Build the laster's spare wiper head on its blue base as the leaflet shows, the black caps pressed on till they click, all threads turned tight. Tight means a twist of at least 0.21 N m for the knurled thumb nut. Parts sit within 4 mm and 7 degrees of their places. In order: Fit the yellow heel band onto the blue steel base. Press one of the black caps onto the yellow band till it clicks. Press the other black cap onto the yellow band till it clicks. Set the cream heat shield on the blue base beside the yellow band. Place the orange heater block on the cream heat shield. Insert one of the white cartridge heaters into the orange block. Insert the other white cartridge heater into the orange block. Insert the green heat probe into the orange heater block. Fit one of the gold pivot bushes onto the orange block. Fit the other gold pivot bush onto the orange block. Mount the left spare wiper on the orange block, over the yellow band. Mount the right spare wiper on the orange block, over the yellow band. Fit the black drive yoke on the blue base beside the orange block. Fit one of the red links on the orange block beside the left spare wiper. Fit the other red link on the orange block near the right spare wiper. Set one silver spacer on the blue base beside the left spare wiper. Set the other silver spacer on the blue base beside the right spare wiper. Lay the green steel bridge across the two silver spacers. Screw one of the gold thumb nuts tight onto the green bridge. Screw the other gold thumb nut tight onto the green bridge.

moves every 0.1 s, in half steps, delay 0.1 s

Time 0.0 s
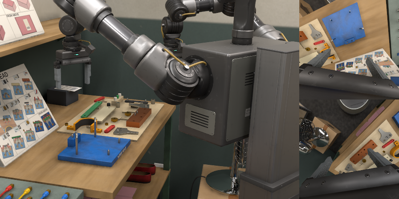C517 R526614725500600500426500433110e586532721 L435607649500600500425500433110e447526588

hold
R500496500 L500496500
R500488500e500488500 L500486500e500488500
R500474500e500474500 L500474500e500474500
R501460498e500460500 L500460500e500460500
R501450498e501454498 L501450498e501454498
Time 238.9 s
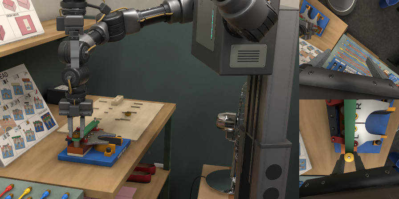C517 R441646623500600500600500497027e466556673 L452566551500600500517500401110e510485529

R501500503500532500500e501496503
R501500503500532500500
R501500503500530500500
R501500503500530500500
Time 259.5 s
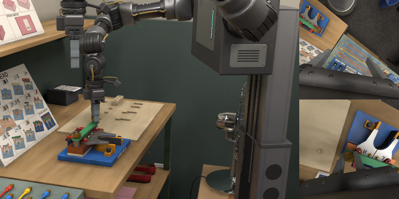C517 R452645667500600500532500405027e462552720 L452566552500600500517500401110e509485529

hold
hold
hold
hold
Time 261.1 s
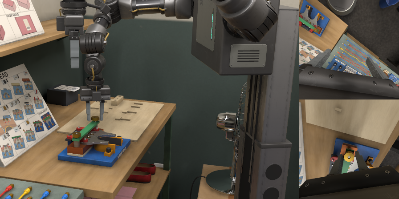C517 R452645666500600500594500535037e460544717 L452566552500600500517500401110e509485529

R500498500500378500500
R500498500500378500500
R502500501500380500500e498490492
R500500500500380500500
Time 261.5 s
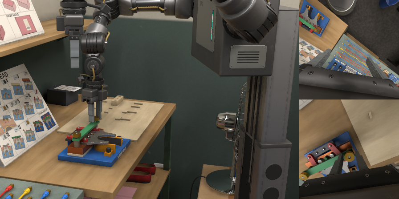C517 R452645666500600500538500593037e460539715 L452566552500600500517500401110e510485529

R500500500500380500500e501498498 Le498500499
R500498500500380500500
R500500500500380500500e500504504 Le498500499
R500500500500380500500e501504503 Le498498499
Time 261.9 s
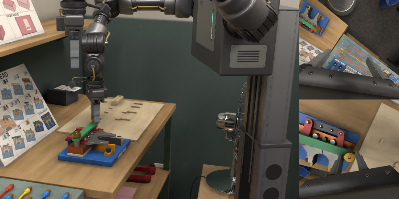C517 R452645666500600500458500591037e459538714 L452566552500600500517500401110e509485529

R502500501500378500500
R500498500500380500500e500500500 Le500498500
R500500500500380500500
R500500500500382500500e501506503
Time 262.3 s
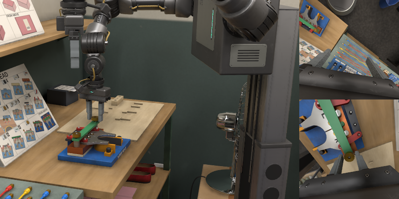C517 R452645666500600500405500530037e459538714 L452566552500600500517500401110e509485529

R500500500500380500500
R500500500498380499500e500506504
R500500500500380500500
R500498500500386500500
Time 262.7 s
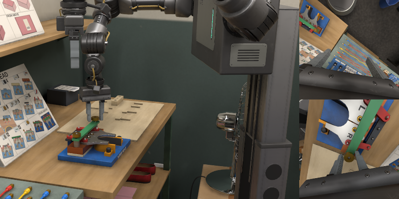C517 R452645666500600500412500452037e459538714 L452566552500600500517500401110e509485529

R500498500500408500500
R502500501501440498500
R500500500500470500500
R500500500
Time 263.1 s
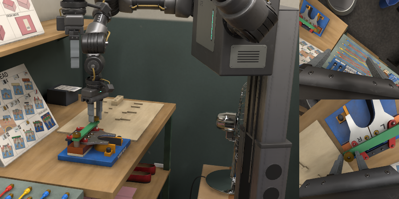C517 R452645666500600500452500412037e459536712 L452566552500600500517500401110e510485529

hold
R502500501500500500463
hold
hold
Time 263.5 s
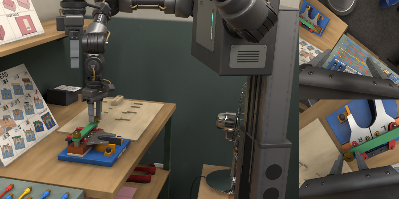C517 R452645666500600500454500411036e459535712 L452566552500600500517500401110e510485529

hold
hold
hold
R500500500500546500500
R500500500500592500500
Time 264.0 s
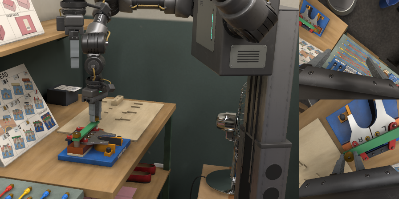C517 R452645667500600500452500412027e459535712 L452566552500600500517500401110e510485529

R500498500500618500500
R500498500500618500500
R500498500500620500500
R500498500500620500500
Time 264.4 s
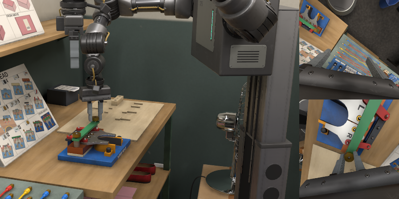C517 R452645666500600500404500471027e460540715 L452566552500600500517500401110e510485529

R500498500500620500500
R500498500500620500500
R501498498500620500500
R501498498500622500500
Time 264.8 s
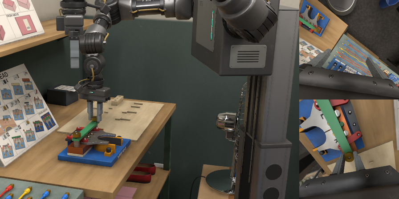C517 R452645666500600500414500551027e460545718 L452566552500600500517500401110e510485529

R501498498500622500500e505518508
R501498498500622500500
R501498498500620500500
R501498498500620500500
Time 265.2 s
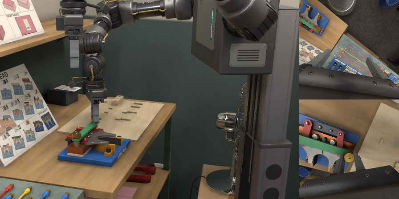C517 R452645667500600500479500598027e461549720 L452566552500600500516500401110e509485529

R501498498500618500500e500500500
R501498498500620500500
R501498498500622500500e498494499
R501498498500622500500e498494499
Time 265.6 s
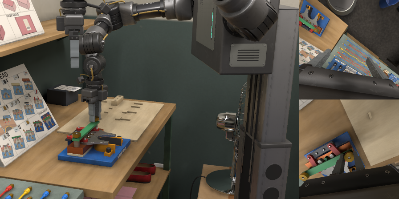C517 R452645667500600500557500582027e462551720 L452566552500600500517500401110e509485529

R501498498500622500500
R501498498500620500500e499500497
R501498498500622500500e499498497
R501498498500622500500e499498497
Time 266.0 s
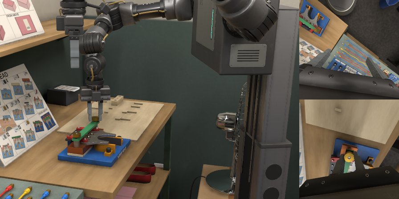C517 R452645667500600500599500514027e462552721 L452566552500600500517500401110e509485529

R501498498500620500500e498492496
R501498498500620500500
R499498497500618500500e500502500
R499498497500614500500e499498497
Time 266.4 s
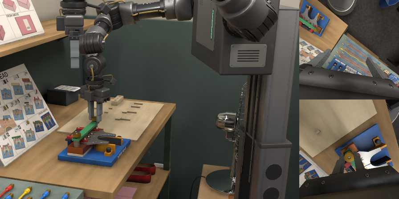C517 R452645667500600500577500437027e462551720 L452566552500600500517500401110e509485529

R499498497500592500500
R499498497500560500510
R499500497500530500500
hold
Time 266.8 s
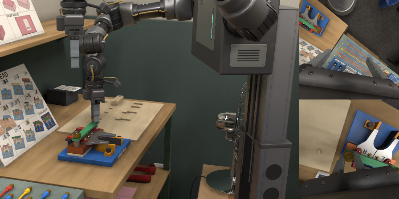C517 R452646667500600500532500405027e462552720 L452566552500600500517500401110e509485529

hold
R502500501500492500500
R501500503500454500500
R501498503500412500500e496480495
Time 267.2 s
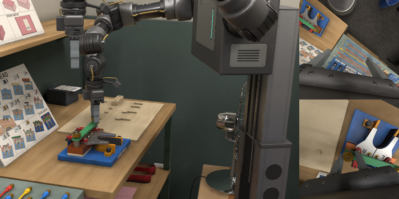C517 R452646666500600500534500406037e462552720 L452566551500600500517500401110e509485529

R500498500500384500500
R501500498500378500500
R501500498500380500500e495476490
R502500501500380500500
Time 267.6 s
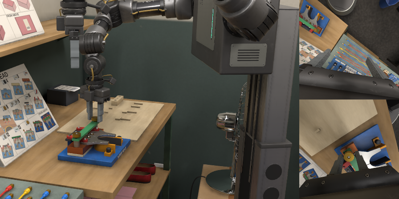C517 R452645666500600500590500456037e461548719 L452566552500600500517500401110e509485529

R499498502500378500500
R502500501500380500500e496474488
R500498500500380500500
R500500500500380500500
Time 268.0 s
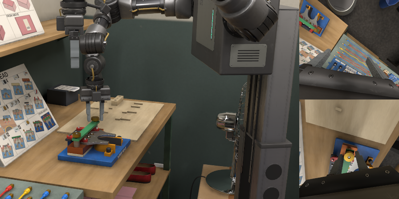C517 R452646666500600500594500535037e460544717 L452566552500600500517500401110e509485529

R500500500500380500500
R500500500500380500500e496474483 Le501500498
R500498500500380500500e499484490
R500498500500378500500
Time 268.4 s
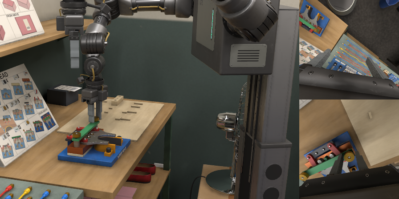C517 R452645666500600500538500593037e460539714 L452566552500600500517500401110e509485529

R500500500500380500500e501506506 Le499500502
R500500500500380500500
R500500500500380500500e500504504 Le499500502
R500500500500380500500
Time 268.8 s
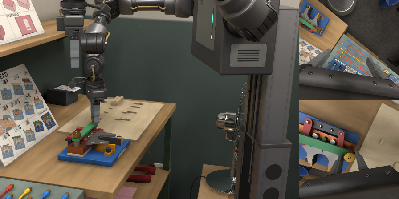C517 R452645666500600501457499590037e460538714 L452566552500600500517500401110e509485529

R502500501498380499500e501504506 Le500500500
R500500500498378499500e501504506
R500500500500380500500
R500500500500380500500e501500498 Le500498500
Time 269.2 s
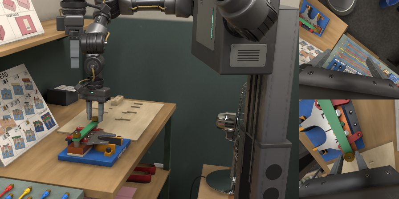C517 R452645666500600500405500530037e460539714 L452566552500600500517500401110e509485529

R503500499500380500500
R500498500500380500500e500504504 Le503500502
R500498500500378500500
R500500500500384500500
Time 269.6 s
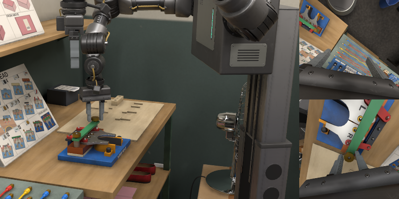C517 R452645666500600500413500450037e459538714 L452566551500600500517500401110e509485529

R500500500500410500500
R500500500500442500500
R500500500500472500500
R500500500500490500500
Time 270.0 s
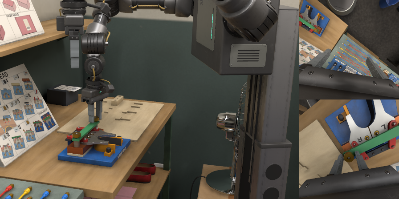C517 R452645666500600500452500412037e459536712 L452566552500600500517500401110e510485529

hold
R500498500500500500463
hold
hold
hold
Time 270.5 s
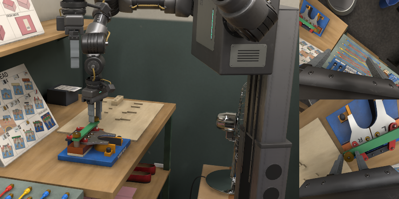C517 R452645666500600500454500411035e459536712 L452566552500600500517500401110e510485529

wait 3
R500500500
hold
hold
R500500500500546500500
R500500500500592500500
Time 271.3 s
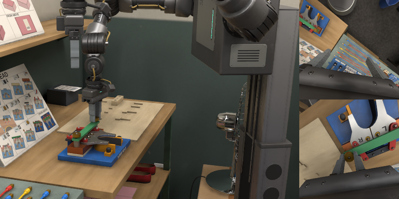C517 R452645667500600501453500412027e459535712 L452566552500600500517500401110e510485529

R500500500500618500500
R500500500500620500500
R500500500500620500500
R500500500500620500500
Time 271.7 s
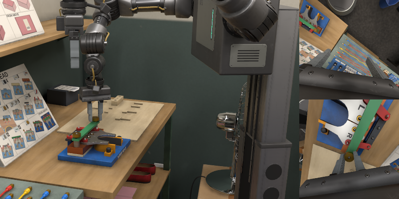C517 R452645666500600501404500471027e460540715 L452566552500600500517500401110e510485529

R500500500500622500500
R500500500500620500500e504522509
R500500500500620500500
R501500498500620500500
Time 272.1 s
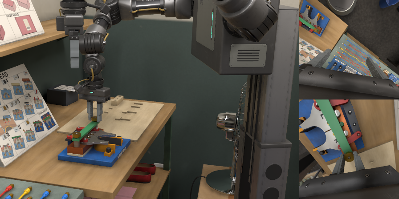C517 R452645666500600500414500550027e461545718 L452566552500600500517500401110e510485529

R501500498502622501500
R501500498502620501500e505520508
R503500499500620500500
R503500499500620500500
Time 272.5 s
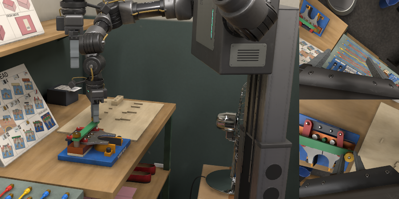C517 R452645667500600500479500598027e462550720 L452566552500600500517500401110e509485529

R501500498502620501500e499502497
R501500498500620500500e498494496
R501500498500620500500
R501498498500620500500e499498497
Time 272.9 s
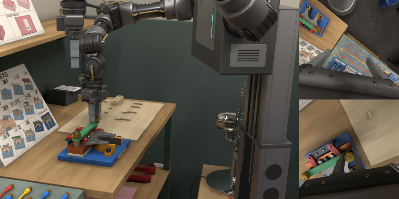C517 R452646667500600500557500582027e462551721 L452566552500600500517500401110e509485529

R501498498500620500500
R501498498500620500500e497492493
R501498498500620500500e498494496
R501498498500622500500
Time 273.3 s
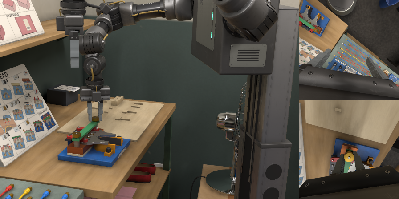C517 R452646667500600500599500514027e462552721 L452566552500600500517500401110e509485529

R501498498500622500500e499500497
R501498498500622500500
R499498497500620500500e499500497
R499498497500616500500e498492496
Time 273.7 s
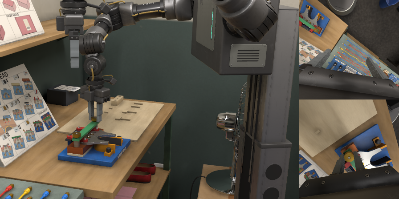C517 R452646667500600500578500437027e462552721 L452566552500600500517500401110e510485529

R499500497500592500500
R499500497500560500510
R499500497500530500500
hold
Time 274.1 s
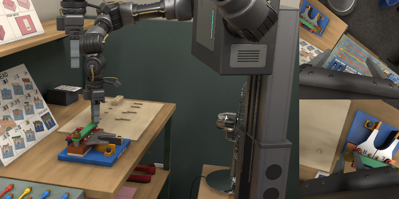C517 R452646667500600500533500405029e462552720 L452566552500600500517500401110e510485529

hold
R502500501500492500500
R502500501500454500500
R501500503500412500500e496478495
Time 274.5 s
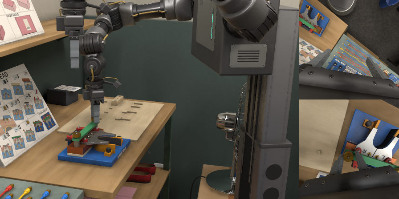C517 R452646666500600500535500406037e462552720 L452566551500600500517500401110e510485529

R500500500500386500500
R500500500500382500500
R501500498500380500500
R500498500500380500500e495474490
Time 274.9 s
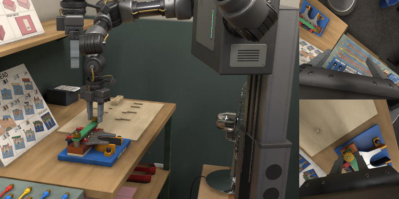C517 R452646666500600500589500455037e461548719 L452566551500600500517500401110e509485529

R500498500500378500500
R500500500500378500500
R500500500500380500500
R500500500500380500500e496474483
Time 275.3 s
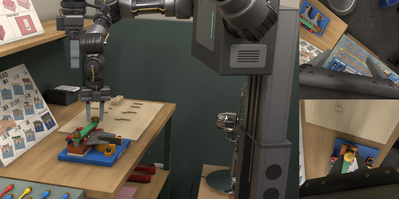C517 R452646666500600500594500535037e460544717 L452566552500600500517500401110e510485529

R500498500500378500500
R502500501500380500500
R502500501500380500500e499494497
R500498500500380500500
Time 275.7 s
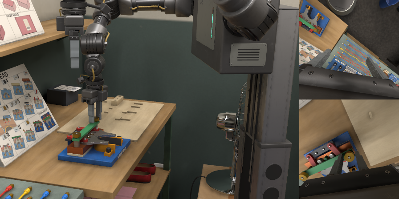C517 R452646666500600500538500593037e460539714 L452566551500600500517500401110e509484529

R500500500500380500500e499502502 Le501500503
R500500500500378500500
R500500500500380500500e500502500
R500498500500378500500
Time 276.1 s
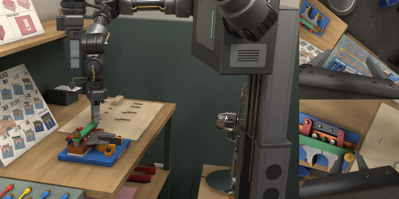C517 R452646667500600500457500590037e460539714 L452566552500600500517500401110e510484529

R500500500500380500500e501504506 Le500502500
R500498500500378500500
R502500501500380500500e500502500
R500500500500380500500e501502503 Le497498501
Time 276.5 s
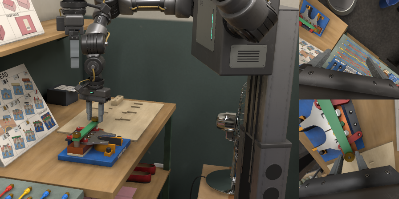C517 R452646666500600501405500530037e459538714 L452566552500600500517500401110e510485529

R500500500498380499500
R500500500500380500500e501504503 Le499500502
R500498500500378500500
R500500500500382500500
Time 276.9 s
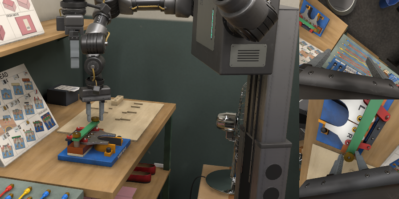C517 R452646666500600500413500451037e459538714 L452566552500600500517500401110e510485529

R500500500500408500500
R500500500500442500500
R500500500500472500500
R500500500500490500500
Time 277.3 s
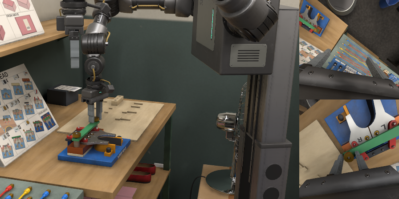C517 R452646666500600500452500412037e459536712 L452566552500600500517500401110e510484529

hold
R502500501500500500463
hold
hold
